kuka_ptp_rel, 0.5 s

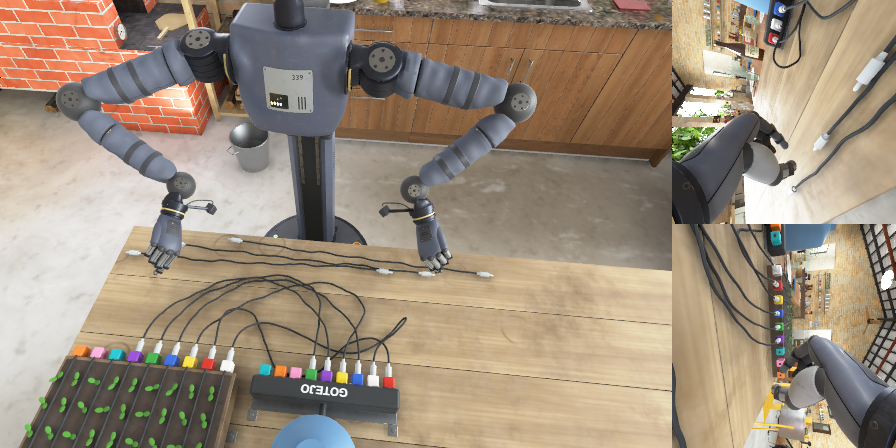R joints 74 62 -122 123 -17 -69 62, 495 -301 95, 50 -54 -68, 82 56 16, 10, tips 15 29 124, 15 64 126, 7 43 74, -10 40 66, -21 39 60. L joints 58 84 -110 130 -4 -72 71, 359 443 67, 2 58 -82, -100 2 -1, 10, tips 15 -29 124, 15 -65 125, 6 -44 74, -10 -41 66, -22 -40 59. Torso joints 751. Base. Camera 971 241 990, -61 -8 -79, -14 99 1

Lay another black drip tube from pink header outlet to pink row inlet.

R: PTP_REL {A1 -5.37, A2 -1.95, A3 3.30, A4 8.50, A5 11.32, A6 -21.81, A7 7.85}
L: PTP_REL {A1 -0.90, A2 -1.16, A3 -0.35, A4 -1.29, A5 -0.95, A6 0.05, A7 1.22}
SET_torso({t1 -1.0})
